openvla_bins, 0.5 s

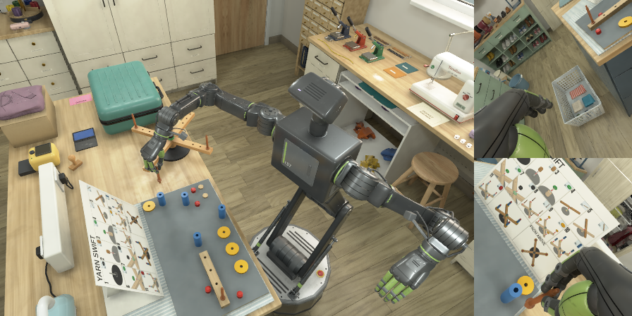R -323 43 1281, -3 72 70, -66 51 -55, 1, tips 15 38 124, 24 54 126, 7 54 125, -10 42 56, -22 41 51. L 470 368 955, 0 69 72, 86 -38 36, 96, tips 15 12 123, 21 -106 124, 4 -106 125, -13 -107 122, -28 -104 102. Base. Camera 1150, 0 -69 -72

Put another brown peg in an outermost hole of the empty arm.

80 76 185 127 146 151 0 128 128 128 128 128 128 128 128 128 128 128 128 128 128 128 128 128 128 128 128 128 255 128 128 128 128 128 128 128 128 128 128 128 128 128 128 128 128 128 128
